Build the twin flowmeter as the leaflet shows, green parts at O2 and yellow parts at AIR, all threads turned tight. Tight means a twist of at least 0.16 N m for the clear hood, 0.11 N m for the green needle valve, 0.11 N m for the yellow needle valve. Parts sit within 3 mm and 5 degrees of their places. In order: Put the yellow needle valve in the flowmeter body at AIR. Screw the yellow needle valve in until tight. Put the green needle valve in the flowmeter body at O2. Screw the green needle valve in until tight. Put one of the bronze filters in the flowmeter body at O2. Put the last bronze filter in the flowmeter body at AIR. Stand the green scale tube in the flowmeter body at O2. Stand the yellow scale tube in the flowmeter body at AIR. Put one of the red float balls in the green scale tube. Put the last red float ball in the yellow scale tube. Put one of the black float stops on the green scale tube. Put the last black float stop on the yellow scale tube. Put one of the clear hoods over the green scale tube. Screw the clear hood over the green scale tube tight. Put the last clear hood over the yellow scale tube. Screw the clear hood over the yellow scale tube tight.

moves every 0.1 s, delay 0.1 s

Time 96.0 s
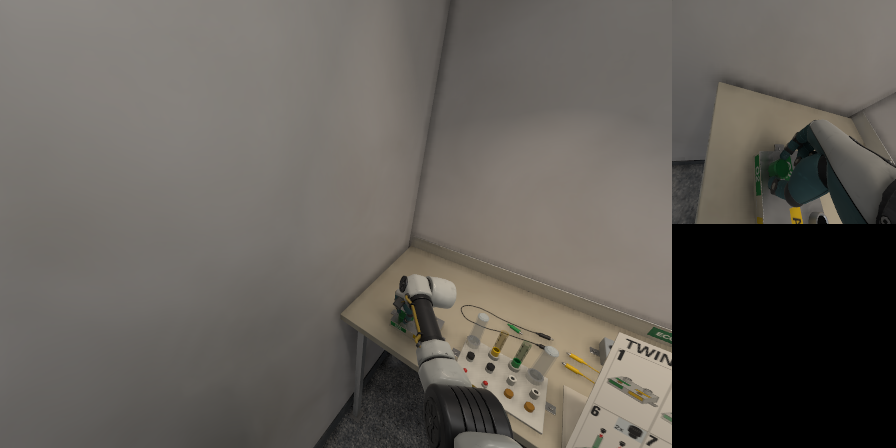C529 R552666391500600500472500596018t516523624i515568625m507545570r490541563l478540556e543608292

Rt484506500i516494500
Rt487509500i512492500
Rt496510499i504491499
Rt506513499i496488498
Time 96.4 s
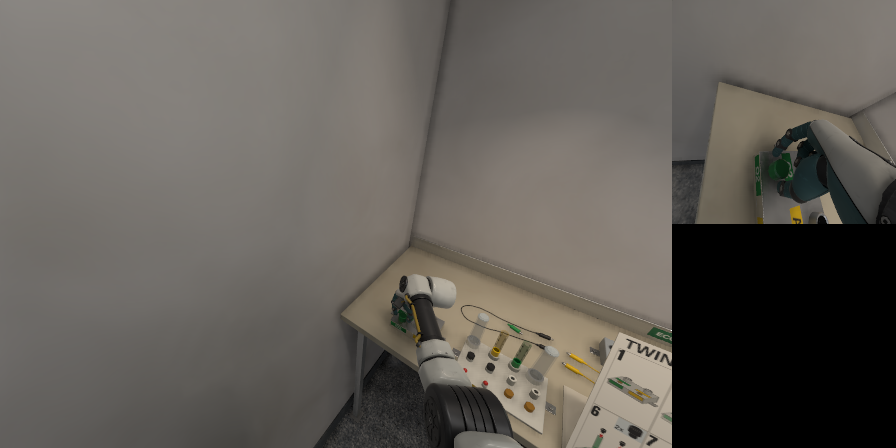C529 R552666391500600500472500596009t499529625i532562625m507545570r490541563l478540556e543608292

Rt511514498i492486496
Rt513509500i493490497
Rt513509499
Rt513509498i494491496
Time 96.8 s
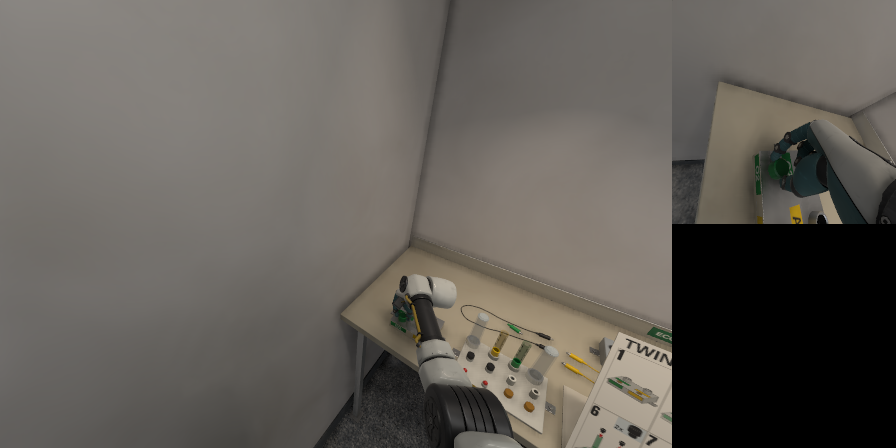C529 R552666391500600500472500596004t502532625i528558625m507545570r490541563l478540556e543608292

Rt513511497i494490495
Rt513512496i493490495
Rt513513496i493489495
Rt513514495i494488495
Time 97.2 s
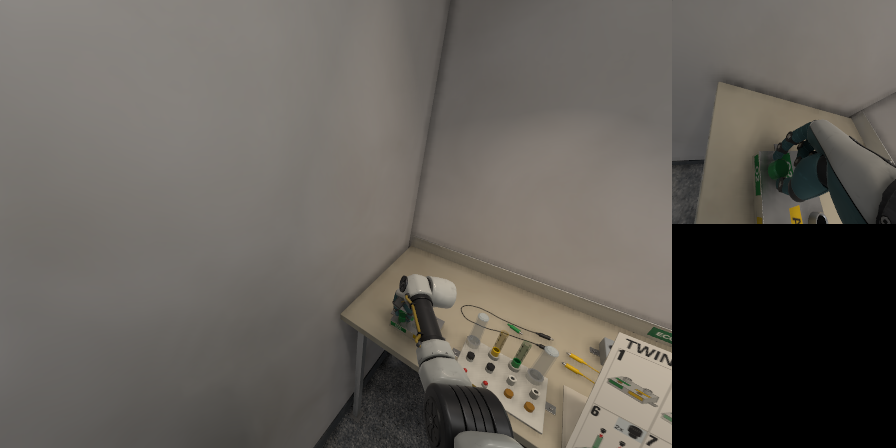C529 R552666391500600500472500596010t507528625i524561625m507545570r490541563l478540556e543608292

Rt512516495i496487495
Ri498486495
Rt504500500i497501500
Rt502497500i497504500
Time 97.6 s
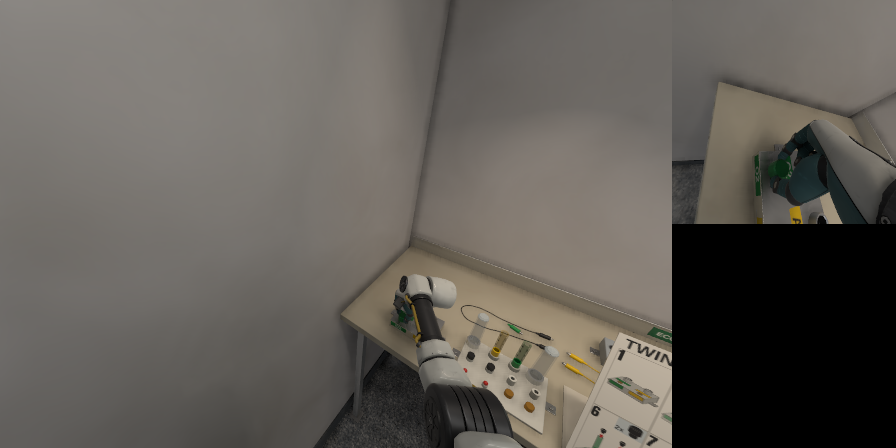C529 R552666391500600500472500596013t516527625i517564625m507545570r490541563l478540556e543608292

Rt501496500i498505500
Rt497497500i503503500
Rt490500500i510500500
Rt484505500i515495500
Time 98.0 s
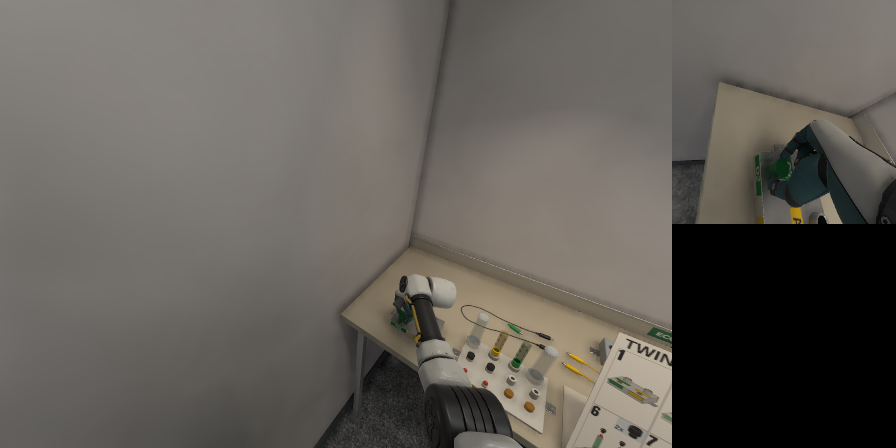C529 R552666391500600500472500596019t515523625i517568626m507545570r490541563l478540556e543608292

Rt484508499i514493499
Rt492509499i507492499
Rt502511499i498490498
Rt510513499i493486497
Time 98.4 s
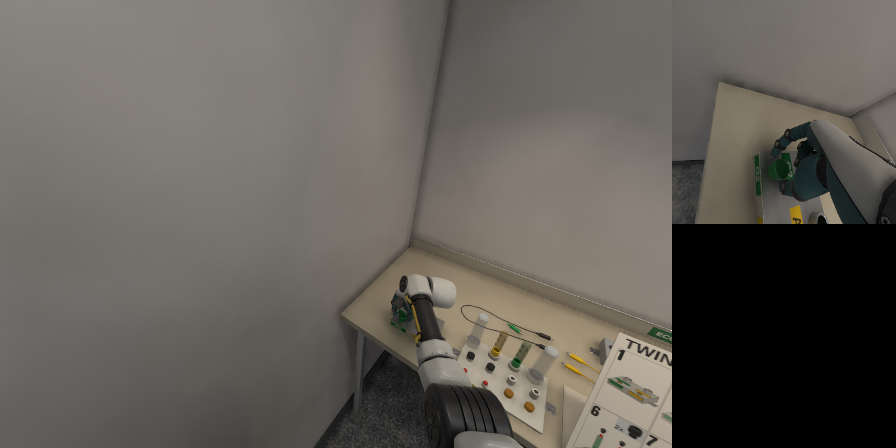C529 R552666391500600500472500596007t499531624i532560625m507545570r490541563l478540556e543608292

Rt511514498i492487496
Rt512508500i494491497
Rt512508499i494491496
Rt513509498i494491496
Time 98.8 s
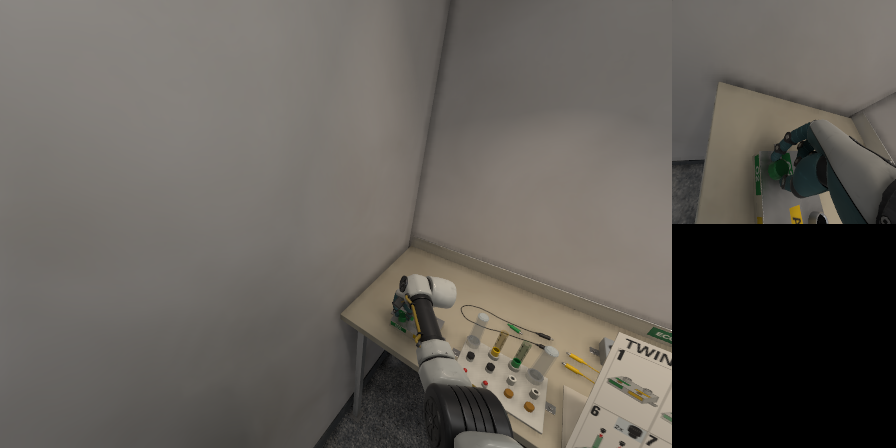C529 R552666391500600500472500596003t502533624i528557625m507545570r490541563l478540556e543608292

Rt514510497i494491495
Rt514512496i493490495
Rt514513496i494489495
Ri494487495
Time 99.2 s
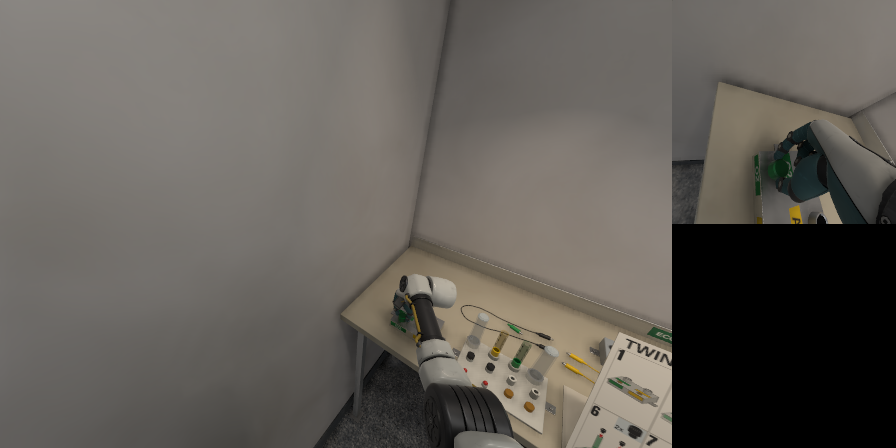C529 R552666391500600500472500596010t508528625i522562625m507545570r490541563l478540556e543607292

Rt511516495
Ri499486496
Rt504498499i499502500
Rt502496499i499505500
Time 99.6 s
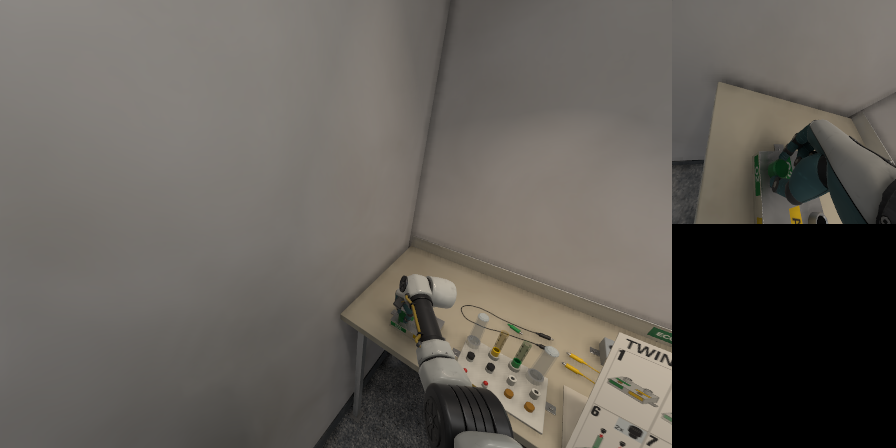C529 R552666391500600500472500596013t516527625i515564625m507545570r490541563l478540556e543608292

Rt499496500i501504500
Rt492498500i506502500
Rt485502500i513497500
Rt483507500i515493500
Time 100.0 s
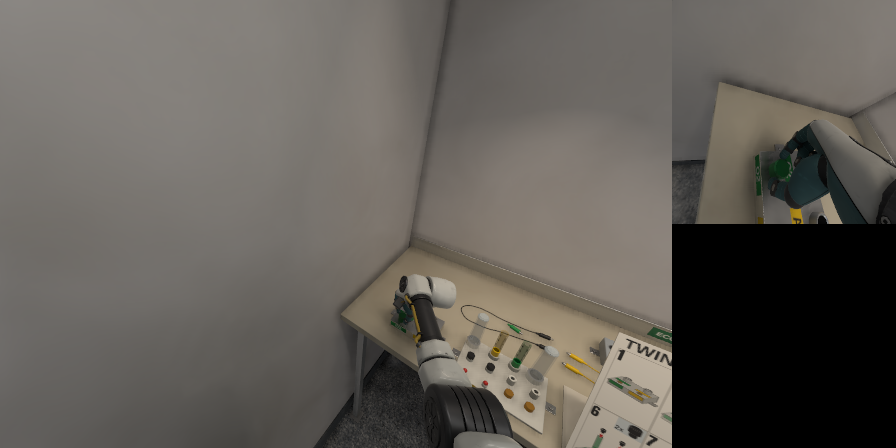C529 R552666391500600500472500596019t513523624i519568625m507545570r490541563l478540556e543608292

Rt489509500i511492500
Rt498510500i502491499
Rt508513499i495487497
Rt511514498i491486495
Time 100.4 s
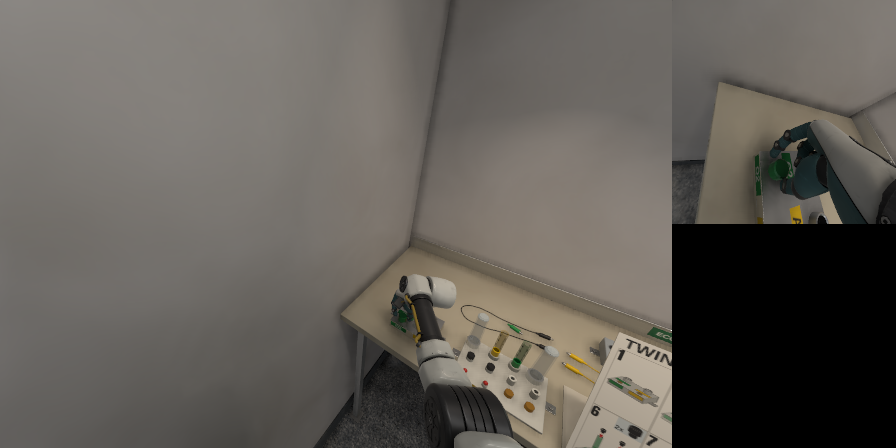C529 R552666391500600500472500596005t500532624i531558625m507545570r490541563l478540556e543608292

Rt513510499i494490496
Ri494491496
Rt513510498i494491496
Rt513511497i493491495
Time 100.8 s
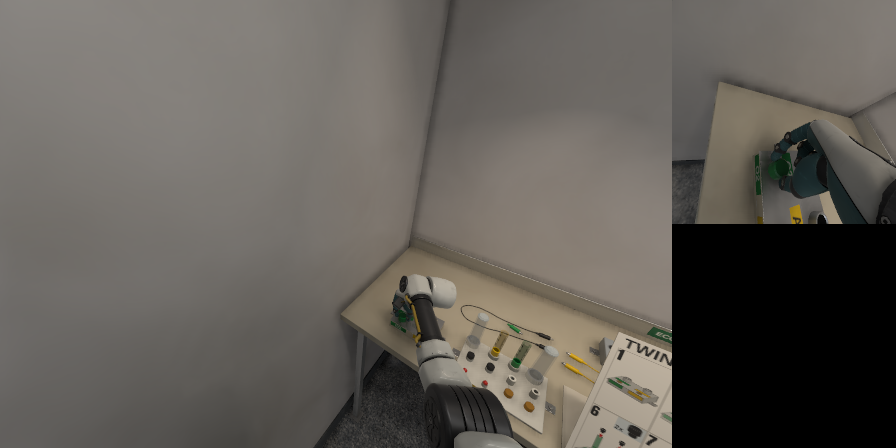C529 R552666391500600500472500596005t503531625i528558625m507545570r490541563l478540556e543608292

Rt514512496i493490495
Rt514513496i493489495
Rt513514495i494488495
Rt512516495i495487495
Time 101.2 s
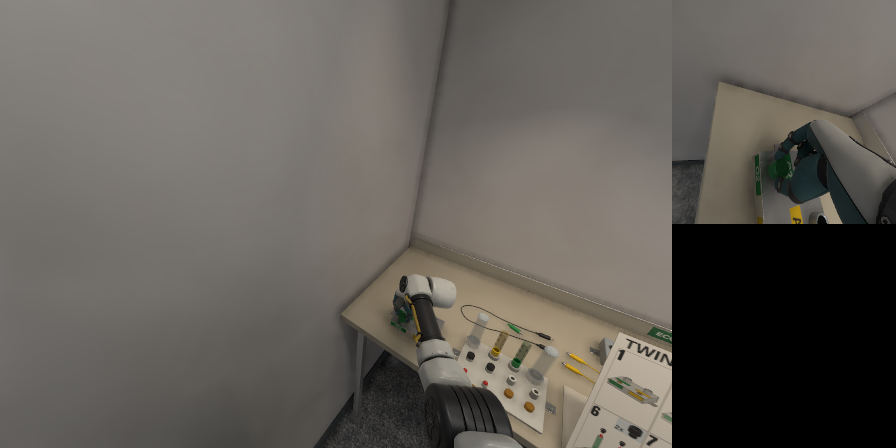C529 R552666391500600500472500596011t510527625i521562625m507545570r490541563l478540556e543608292

Ri498486496
Rt504500499i498502500
Rt501497499i499504500
Rt500496500i499504500
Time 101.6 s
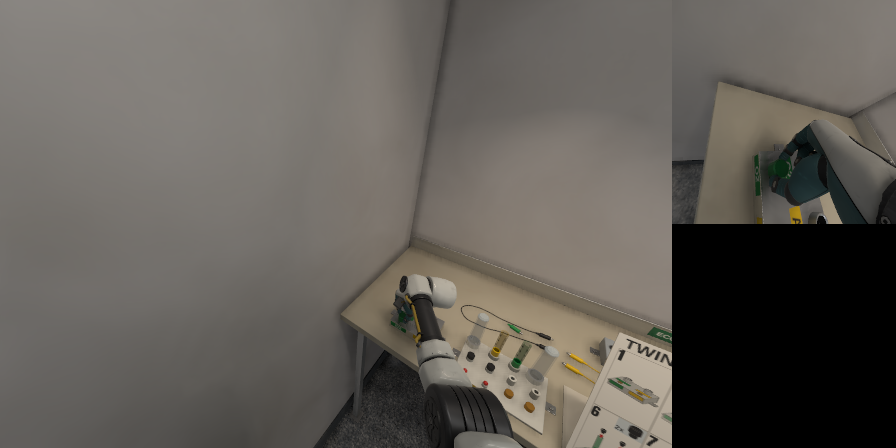C529 R552666391500600500472500596014t517526624i515565625m507544570r490541563l478540556e542608292

Rt495497500i504503500
Rt489500500i511499500
Rt484505500i516495500
Rt486508500i514492500
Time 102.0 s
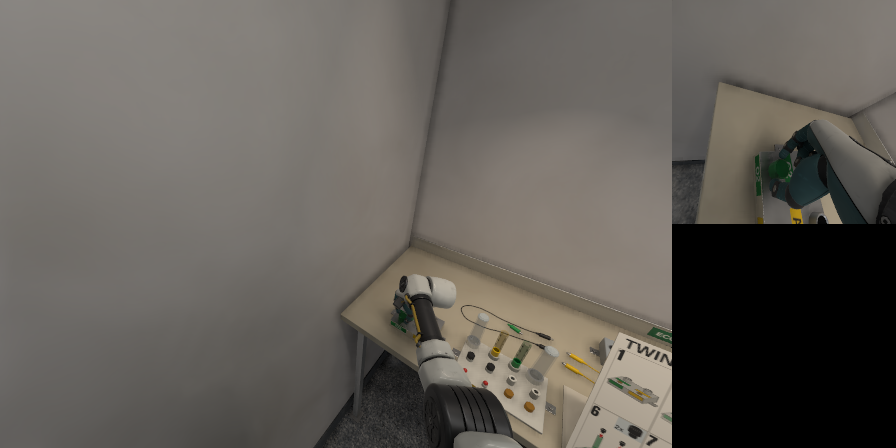C529 R552666391500600500472500596018t509523624i523568625m507544570r490541563l478540556e543608292

Rt494510500i506491499
Rt504512500i497489498
Rt510514499i491486496
Rt513510499
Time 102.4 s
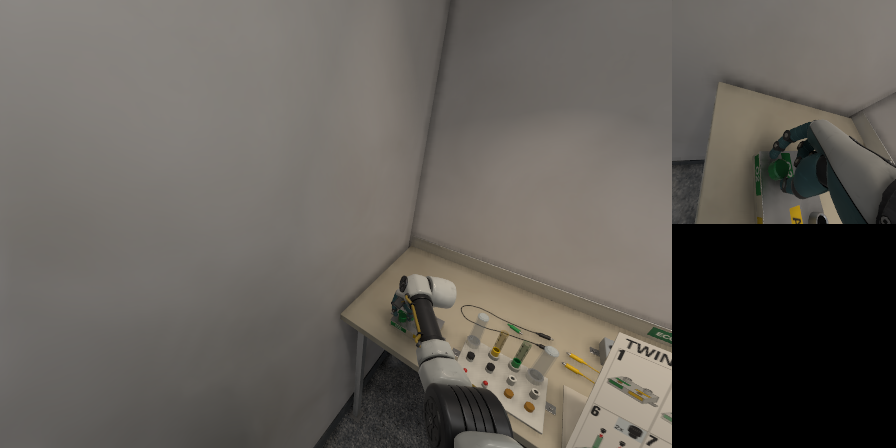C529 R552666391500600500472500596003t501532625i530557624m507544570r490541563l478540556e543608292

hold
Rt513509498i494491496
Rt513511497
Rt513512497i493491495
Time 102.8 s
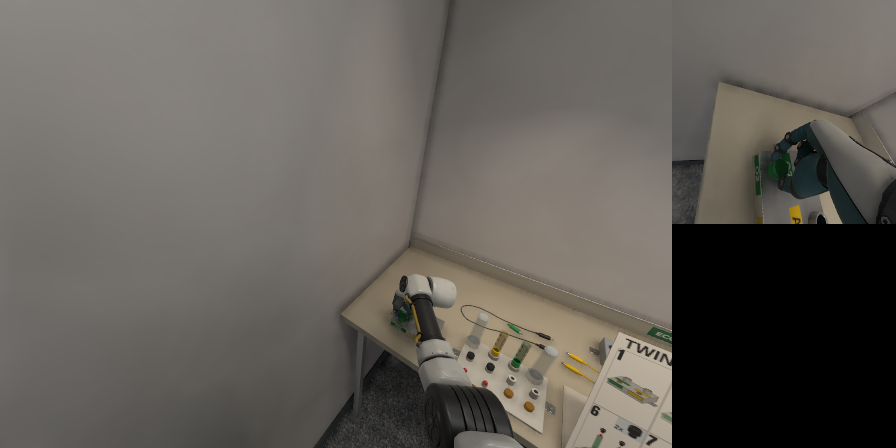C529 R552666391500600500472500596007t504530625i527558625m507544570r490541563l478540556e543607292

Rt513513496i493490495
Rt513514496i493489495
Rt512515495i495487495
Rt510516495
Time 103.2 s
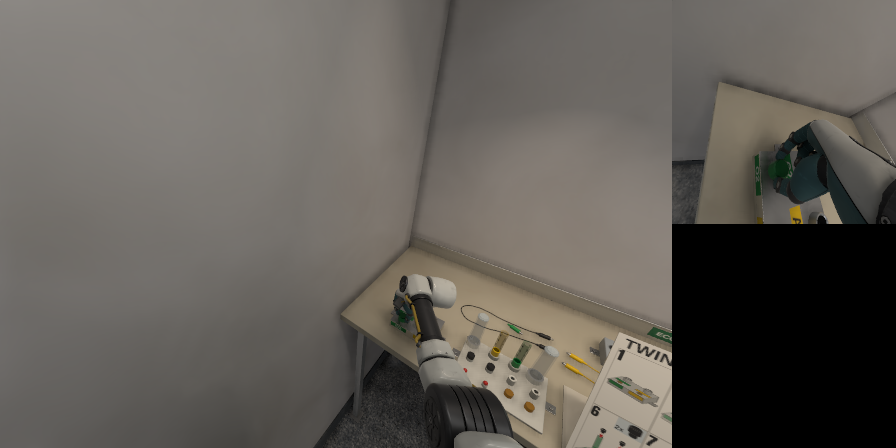C529 R552666391500600500472500596012t512527625i519563625m507544570r490541563l478540556e543608292

Rt504516495i500486496
Rt502509497i500492498
Rt502500499i499501500
Rt502496500i499505500
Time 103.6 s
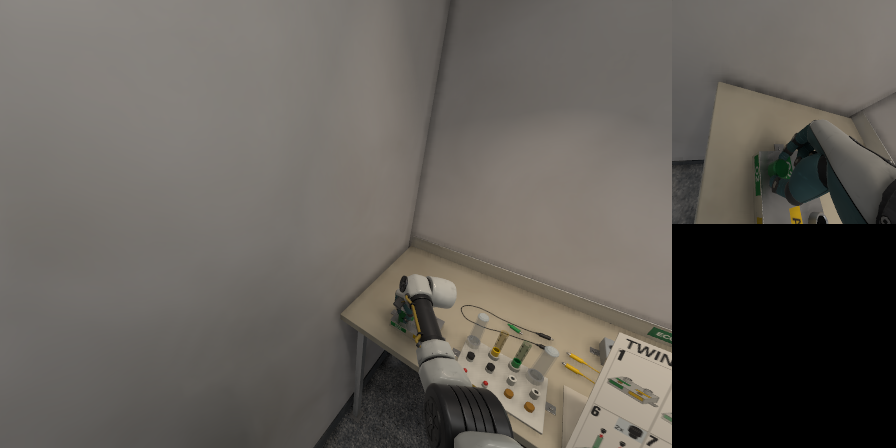C529 R552666391500600500472500596013t515526624i516564625m507544570r490541563l478540556e543608292

hold
Rt500497500
Rt499498500
Ri501500500
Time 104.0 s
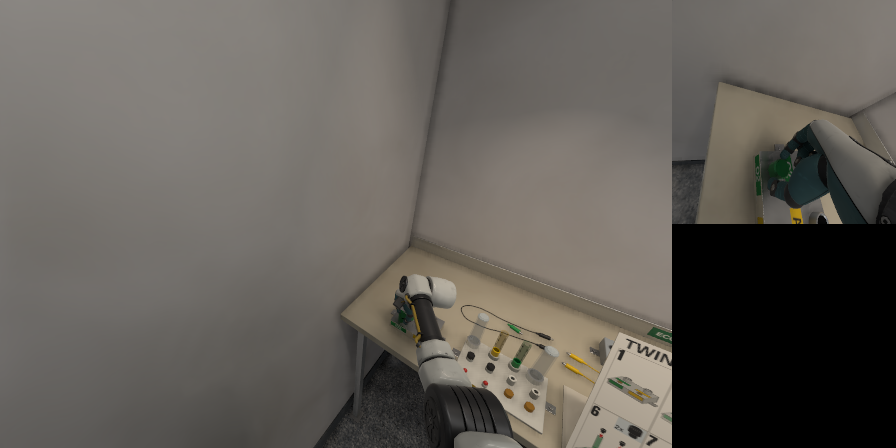C529 R552666391500600500472500596020t516522624i516569625m507545570r490541563l478540556e543608292

Rt500501500i500501500
Rt499501500m500499503r500500502l500499501
Rm500499504l501499503
Rt499502500i500498500r500499503
Rt499505500i500495500
hold
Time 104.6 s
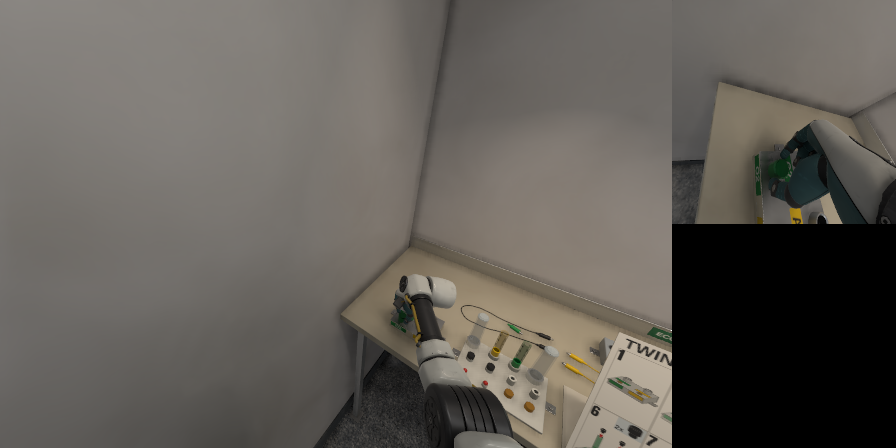C529 R552666391500600500472500596016t516525624i515568625m507543574r490540566l479539559e543608292

Rt500504500i500495500
Rt499500500i500499500
Rt500505499i501494499r500500499
Rt501511497i502490497m500500497r500500497l500500497
Rt501514496i502486496
Rm500500497r500500497
Rt501514497m500500497r500500497l501501498
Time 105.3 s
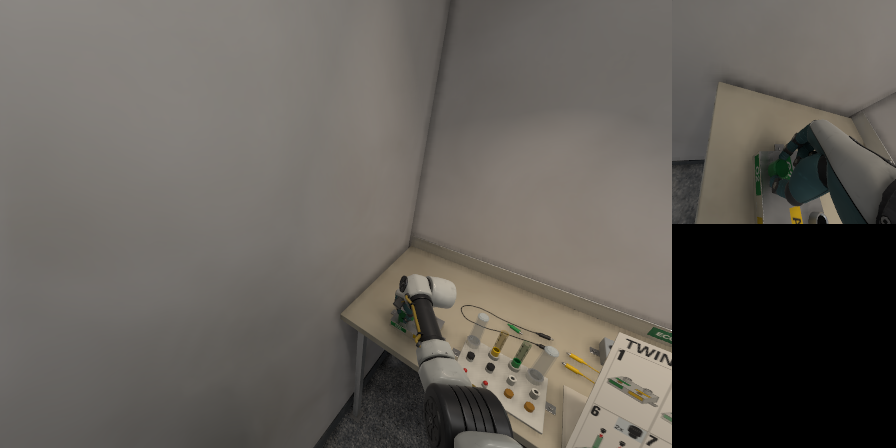C529 R552666391500600500472500596012t515527624i516564625m507544571r490540563l479539557e543608292

Rm500500497l501501498
Rm500500497r500500497l501501498
Rm500500497r500500497l500500498
hold
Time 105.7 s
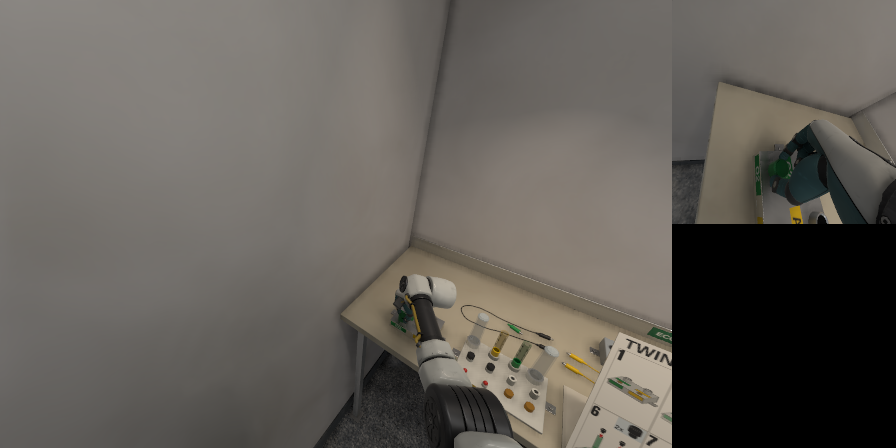C529 R552666391500600500472500596012t515527624i516564625m507544567r490540560l479541554e543608292

Rm500500497r500501497l500500498
hold
hold
Rm500501498r500501499l500501499
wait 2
Rr499502499
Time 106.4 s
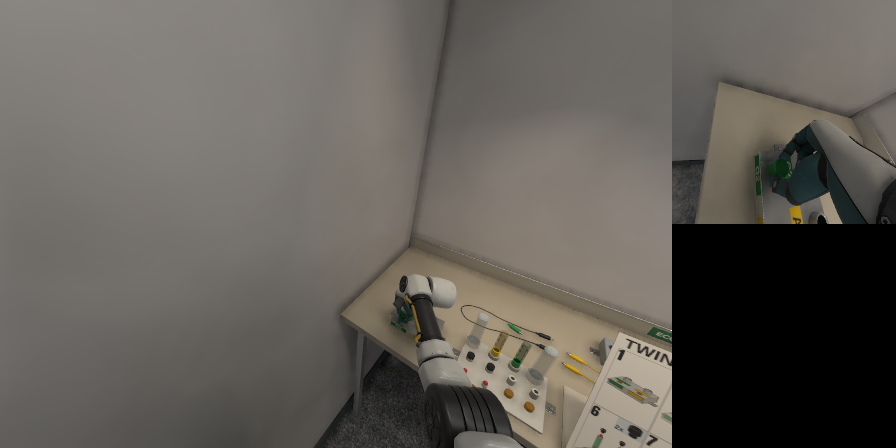C529 R552666391500600500472500596012t515527624i516564625m507545563r490543556l478542551e543608292

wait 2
Rt501511497i502489497m500500501r500499501l500500501
Rt500498500i500502500m500500502r500499502
Rt499495500i500505500m500500503r500499503l500499502
Rt495497500i505504500l501499502
Rt488501500i511500500m500500502r500500502
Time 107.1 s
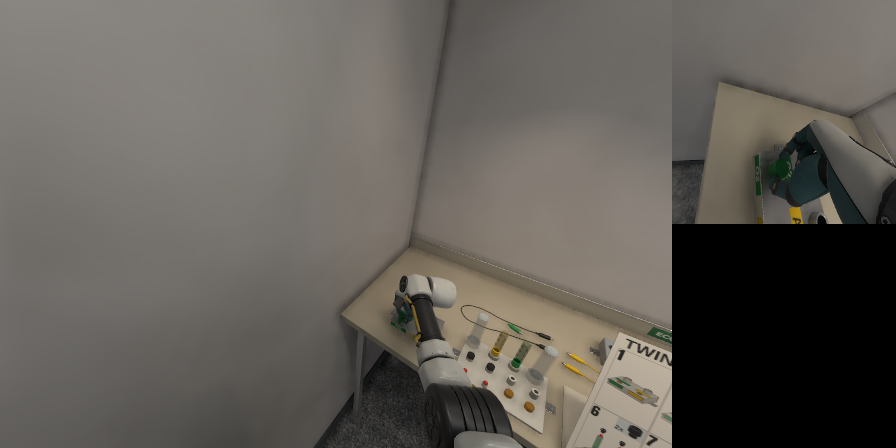C529 R552666391500600500472500596018t514524624i517568625m507545566r490541559l478541553e543608292

Rt485506500i515494500m500500502l501500502
Rt487507500i512492500r500500502
Rt496509500i504491499m500500502
Rt505512499i496488497l500500501
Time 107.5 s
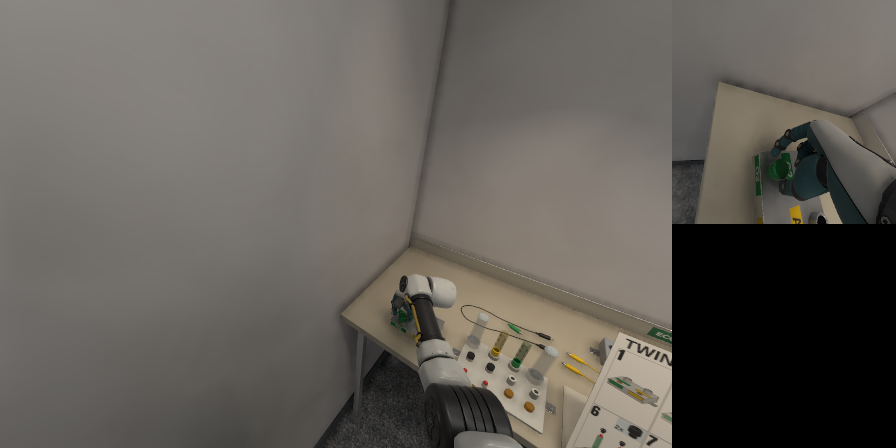C529 R552666391500600500472500596008t498530625i532561625m507545568r490541561l479541555e543608292

Rt511515499i492486496
Rt513510499i493490497
Rt513509499r500499501
Rt513509498m500500501
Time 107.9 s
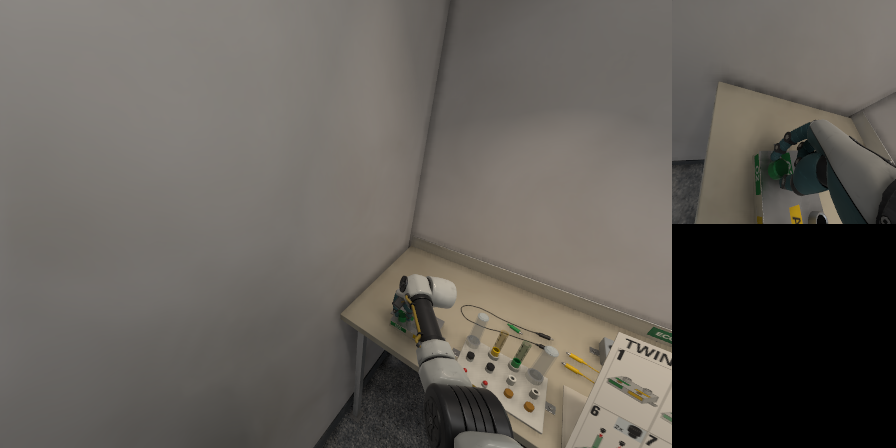C529 R552666391500600500472500596005t502532625i528558625m507545568r490541561l478541556e543608292

Rt513511498i493490496
Rt514512497i493490495
Rt514513496i493490495l501500501
Rt514515495i494489495
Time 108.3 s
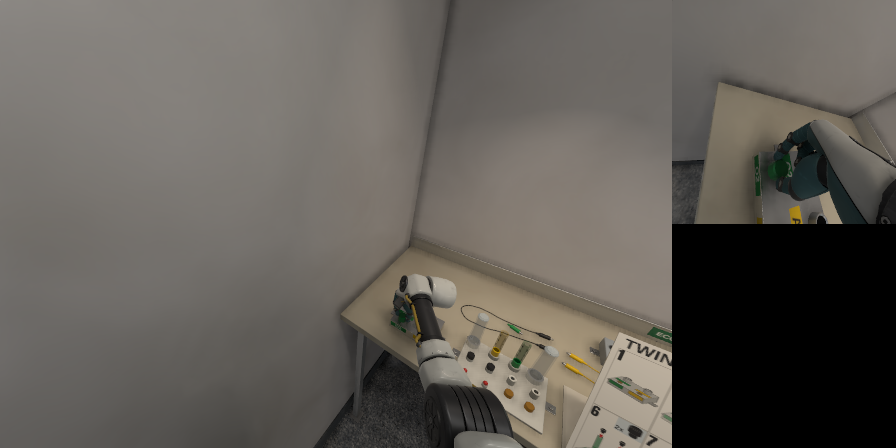C529 R552666391500600500472500596010t507528625i523562626m507545569r490541562l478541556e543608292

Ri495487495
Rt510516495
Rt504500499i497501500
Rt502498499i498504500
